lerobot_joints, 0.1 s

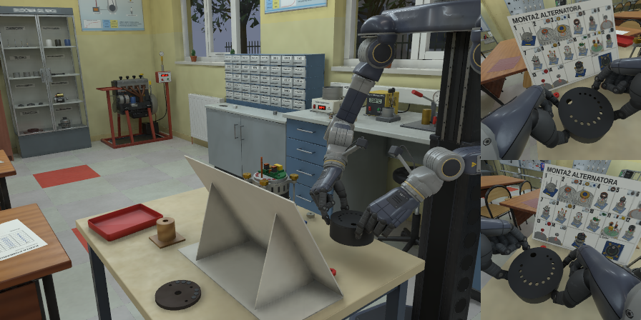R joints 23 23 -72 88 12 -51 55, 464 84 909, -6 46 -89, 99 12 0, 33, tips 10 14 124, 13 79 125, 7 45 63, -10 42 56, -22 42 51. L joints 94 39 -114 103 34 -41 41, 450 184 908, 7 -45 -89, -99 -15 0, 31, tips 9 -16 124, 13 -79 125, 6 -44 66, -10 -42 59, -22 -41 54. Torso joints 701. Base. Camera 1110 864 1360, -41 -87 -28, -90 43 -3
{"right_j1.pos": 22.8, "right_j2.pos": 23.2, "right_j3.pos": -72.2, "right_j4.pos": 87.6, "right_j5.pos": 11.8, "right_j6.pos": -50.8, "right_j7.pos": 55.4, "right_grip.pos": 34, "right_thumb_x.pos": 9.9, "right_thumb_y.pos": 14.3, "right_thumb_z.pos": 124.1, "right_index_x.pos": 13.2, "right_index_y.pos": 79.4, "right_index_z.pos": 125.2, "right_middle_x.pos": 6.7, "right_middle_y.pos": 45.3, "right_middle_z.pos": 62.6, "right_ring_x.pos": -10.2, "right_ring_y.pos": 42.1, "right_ring_z.pos": 56.4, "right_little_x.pos": -21.8, "right_little_y.pos": 41.7, "right_little_z.pos": 51.2, "left_j1.pos": 94.2, "left_j2.pos": 38.5, "left_j3.pos": -114.4, "left_j4.pos": 103.2, "left_j5.pos": 34.2, "left_j6.pos": -41.1, "left_j7.pos": 40.9, "left_grip.pos": 32, "left_thumb_x.pos": 8.9, "left_thumb_y.pos": -15.9, "left_thumb_z.pos": 123.7, "left_index_x.pos": 13.2, "left_index_y.pos": -79.5, "left_index_z.pos": 124.9, "left_middle_x.pos": 6.4, "left_middle_y.pos": -44.5, "left_middle_z.pos": 66.4, "left_ring_x.pos": -10.1, "left_ring_y.pos": -41.9, "left_ring_z.pos": 59.0, "left_little_x.pos": -21.8, "left_little_y.pos": -40.8, "left_little_z.pos": 53.5, "t1.pos": 700.7, "forward.pos": 0.0, "left.pos": 0.0, "turn_left.pos": 0.0}

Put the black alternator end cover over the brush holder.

{"right_j1.pos": 21.3, "right_j2.pos": 26.6, "right_j3.pos": -71.5, "right_j4.pos": 92.4, "right_j5.pos": 14.1, "right_j6.pos": -56.5, "right_j7.pos": 57.4, "right_grip.pos": 19, "right_thumb_x.pos": 17.6, "right_thumb_y.pos": 25.1, "right_thumb_z.pos": 123.2, "right_index_x.pos": 15.8, "right_index_y.pos": 69.6, "right_index_z.pos": 124.4, "right_middle_x.pos": 6.7, "right_middle_y.pos": 44.6, "right_middle_z.pos": 62.8, "right_ring_x.pos": -10.6, "right_ring_y.pos": 42.3, "right_ring_z.pos": 56.1, "right_little_x.pos": -21.1, "right_little_y.pos": 40.9, "right_little_z.pos": 51.9, "left_j1.pos": 91.9, "left_j2.pos": 40.4, "left_j3.pos": -110.4, "left_j4.pos": 108.8, "left_j5.pos": 35.9, "left_j6.pos": -46.6, "left_j7.pos": 43.4, "left_grip.pos": 17, "left_thumb_x.pos": 14.9, "left_thumb_y.pos": -23.6, "left_thumb_z.pos": 123.6, "left_index_x.pos": 15.2, "left_index_y.pos": -70.6, "left_index_z.pos": 124.9, "left_middle_x.pos": 6.4, "left_middle_y.pos": -44.1, "left_middle_z.pos": 65.1, "left_ring_x.pos": -10.2, "left_ring_y.pos": -42.3, "left_ring_z.pos": 57.9, "left_little_x.pos": -21.6, "left_little_y.pos": -40.8, "left_little_z.pos": 52.1, "t1.pos": 700.9, "forward.pos": 0.1, "left.pos": -0.2, "turn_left.pos": 0.0}
